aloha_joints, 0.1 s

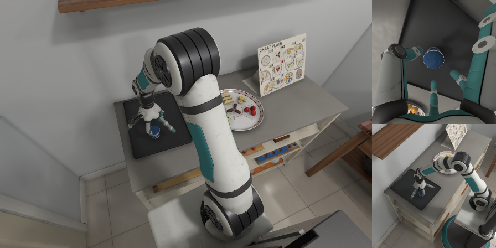R joints -8 30 107 0 43 38, 570 76 934, 0 0 -100, 87 -50 0, 82, tips 0 -49 147, 113 -37 129, 29 39 147, -29 40 147, -113 -37 129. Torso joints 700. Base. Camera 10 155 1639, 55 -26 -79, -43 -90 0
[-0.145, 0.516, 1.873, 0.003, 0.749, 0.663, 0.52, 0.000, -0.049, 0.147, 0.113, -0.037, 0.129, 0.029, 0.039, 0.147, -0.029, 0.040, 0.147, -0.113, -0.037, 0.129, 0.700, 0.000, 0.000, 0.000]

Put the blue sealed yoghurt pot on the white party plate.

[-0.144, 0.523, 1.873, 0.002, 0.742, 0.662, 0.52, 0.000, -0.048, 0.147, 0.113, -0.037, 0.130, 0.028, 0.040, 0.147, -0.028, 0.039, 0.146, -0.113, -0.037, 0.129, 0.700, 0.000, 0.000, 0.000]
